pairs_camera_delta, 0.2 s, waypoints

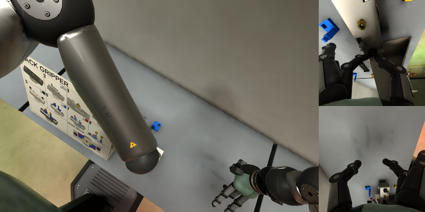R 251 257 552, -11 37 92, -52 77 -37, 52, tips 0 -35 145, 23 103 129, 0 34 147, -23 103 129. L -123 122 625, -31 7 95, -78 55 -30, 8, tips 0 13 143, 23 -87 140, 0 -12 146, -23 -91 139. Base. Camera 1582, 11 -36 -93

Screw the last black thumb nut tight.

R: position x=+0 y=+0 z=+0 grip=-1 thumb thumb_x=+0 thumb_y=+0 thumb_z=+0 index index_x=+0 index_y=+0 index_z=+0 middle middle_x=+0 middle_y=+0 middle_z=+0 ring ring_x=+0 ring_y=+0 ring_z=+0 | L: position x=+0 y=+1 z=+0 rotation rx=-0.2 ry=+0.0 rz=-0.1 grip=-7 thumb thumb_x=+0 thumb_y=-7 thumb_z=-3 index index_x=+0 index_y=+5 index_z=+3 middle middle_x=+0 middle_y=+16 middle_z=-7 ring ring_x=+0 ring_y=+0 ring_z=+0 | base forward=+0 left=+0 turn_left=+0.0
